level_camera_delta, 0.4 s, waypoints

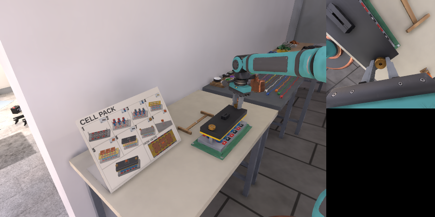R 373 477 913, -1 100 0, -36 0 93, 29. Base. Camera 605, -2 46 89, 100 5 0

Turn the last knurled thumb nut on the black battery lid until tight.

R500499500500615500471 B500500500
